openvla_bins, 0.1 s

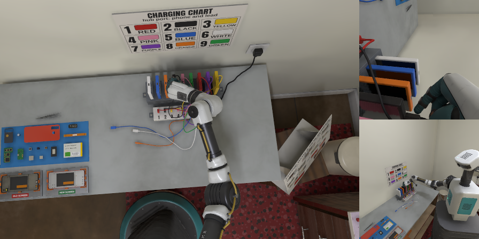R -20 -155 1128, -14 -65 75, -99 9 -11, 7, tips 15 31 124, 15 63 125, 7 44 67, -10 40 59, -22 40 54. Base. Camera 2091, -1 -17 -99

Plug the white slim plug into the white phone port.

128 130 126 128 128 128 21 128 128 128 128 128 128 128 128 128 128 128 129 128 127 130 128 128 128
